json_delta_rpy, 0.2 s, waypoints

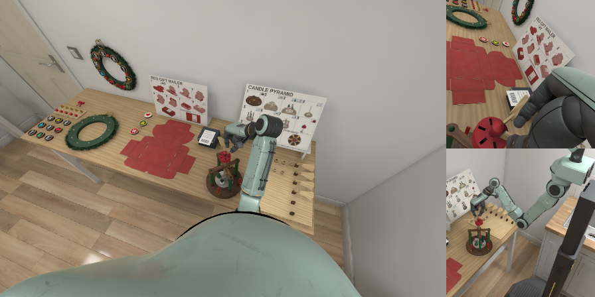R 565 137 304, -10 13 -99, 64 77 4, 4, tips 20 39 148, 22 73 150, 8 53 84, -13 49 78. Base. Camera 100 22 936, 57 18 -80, 30 -95 0

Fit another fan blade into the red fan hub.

{"arm": {"position": {"x": -2.1, "y": -10.1, "z": 10.9}, "rotation": {"roll": -0.2, "pitch": 0.5, "yaw": -1.0}, "thumb": {"thumb_x": -0.2, "thumb_y": -0.8, "thumb_z": 0.1}, "index": {"index_x": -0.1, "index_y": 0.0, "index_z": 0.0}, "middle": {"middle_x": 0.0, "middle_y": -0.1, "middle_z": 2.3}, "ring": {"ring_x": 0.0, "ring_y": -0.8, "ring_z": 1.0}}}
